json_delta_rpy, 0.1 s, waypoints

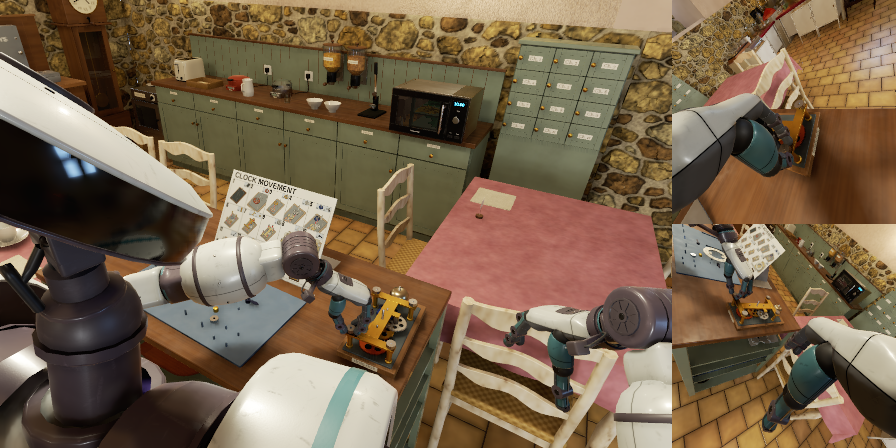R 495 -455 251, 0 0 -100, 87 50 -1, 119, tips 21 -14 152, 30 130 154, 6 130 155. L 633 -72 99, 3 -1 -100, -50 87 -3, 11, tips 22 -42 153, 34 -74 154, 8 -74 153. Base. Camera -108 -245 837, 83 25 -50, 30 -95 3

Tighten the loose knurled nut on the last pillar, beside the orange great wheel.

{"right": {"position": {"x": 0.1, "y": -0.6, "z": 0.1}, "thumb": {"thumb_x": -0.1, "thumb_y": 0.1, "thumb_z": 0.0}, "index": {"index_x": 0.0, "index_y": -0.1, "index_z": 0.0}}, "left": {"position": {"x": 1.1, "y": -0.8, "z": 0.6}, "rotation": {"roll": -1.0, "pitch": 0.4, "yaw": -12.1}, "grip": 0.01, "thumb": {"thumb_x": 1.3, "thumb_y": -19.5, "thumb_z": -6.6}, "index": {"index_x": -1.7, "index_y": 8.9, "index_z": -2.7}, "middle": {"middle_x": 0.0, "middle_y": 7.3, "middle_z": -2.9}}, "base": {"forward": 0.3, "left": 0.0, "turn_left": 0.0}}
